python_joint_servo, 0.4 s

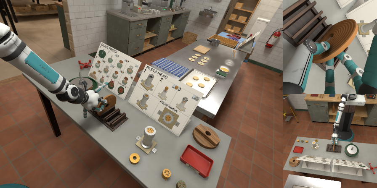R joints 24 70 79 -52 -19 125, 772 -243 125, 70 -3 -72, -4 -100 0, 16, tips 0 -14 147, 113 -36 129, 10 13 147, -10 14 147, -113 -36 129. Torso joints 924. Base. Camera 347 -721 739, 68 37 -63, 57 -81 14
arm.servo_j([0.415, 1.228, 1.379, -0.913, -0.327, 2.185])
arm.gripper.move(0.016)
arm.move_thumb(0.000, -0.014, 0.147)
arm.move_index(0.113, -0.036, 0.129)
arm.move_middle(0.010, 0.013, 0.147)
arm.move_ring(-0.010, 0.014, 0.147)
arm.move_little(-0.113, -0.036, 0.129)
torso.move(0.924)
base.move(0.000, 0.000, 0.000)

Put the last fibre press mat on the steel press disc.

arm.servo_j([0.412, 1.240, 1.362, -0.921, -0.323, 2.195])
arm.gripper.move(0.000)
arm.move_thumb(0.000, -0.004, 0.143)
arm.move_index(0.111, -0.036, 0.130)
arm.move_middle(0.004, 0.006, 0.144)
arm.move_ring(-0.005, 0.007, 0.144)
arm.move_little(-0.111, -0.036, 0.131)
